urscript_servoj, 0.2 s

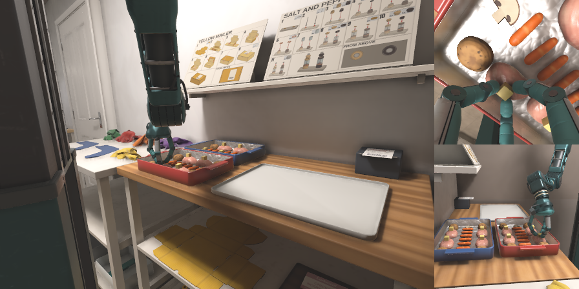R joints -72 25 77 32 -78 126, 177 477 48, 0 0 -100, 59 -81 0, 22, tips 0 -21 152, 16 9 152, -17 10 153. Torso joints 777. Base. Camera -15 -389 270, 45 87 -19, 88 -46 -5
servoj([-1.2511, 0.4437, 1.3396, 0.5630, -1.3615, 2.1941])
rq_move(217)
set_thumb([0.000, -0.021, 0.152])
set_index([0.016, 0.009, 0.152])
set_middle([-0.017, 0.010, 0.153])
set_torso([0.777])
set_base([0.000, 0.000, 0.0000])

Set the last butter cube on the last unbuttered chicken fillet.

rq_move(210)
set_thumb([0.000, -0.022, 0.152])
set_index([0.019, 0.011, 0.152])
set_middle([-0.018, 0.010, 0.153])
set_base([0.000, 0.000, -0.0001])
